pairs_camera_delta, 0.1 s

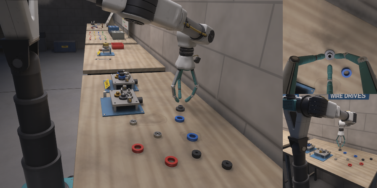R 183 22 1017, -3 92 39, 13 39 -91, 32, tips 0 -23 199, 19 11 199, -19 11 199. Base. Camera 1281, 2 -92 -38

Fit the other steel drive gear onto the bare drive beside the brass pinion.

position x=-1 y=+20 z=+8 grip=+1 thumb thumb_x=+0 thumb_y=+0 thumb_z=+0 index index_x=-1 index_y=+0 index_z=+0 middle middle_x=+0 middle_y=+0 middle_z=+0 | base forward=+0 left=+0 turn_left=+0.0
